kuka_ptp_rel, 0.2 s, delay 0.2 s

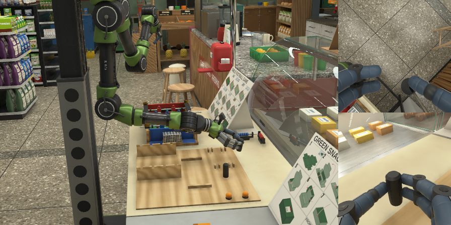R joints 7 -11 95 56 -21 49, 588 -305 884, 77 -47 -43, -54 -84 -3, 16, tips 0 -17 145, 12 16 146, -12 16 146. L joints 65 27 121 2 -103 150, 266 705 1168, -22 26 -94, 76 65 0, 36, tips 0 27 129, 12 -26 130, -12 -26 131. Torso joints 688. Base. Camera 190 -1918 1559, 6 95 -31, 100 -8 -4

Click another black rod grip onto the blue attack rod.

R: PTP_REL {A1 -4.82, A2 0.17, A3 2.90, A4 -9.59, A5 -4.53, A6 14.53}
R: GRIP(1.9)
L: PTP_REL {A1 -0.06, A2 0.01, A3 -0.05, A4 -0.06, A5 0.03, A6 0.01}
L: GRIP(35.8)
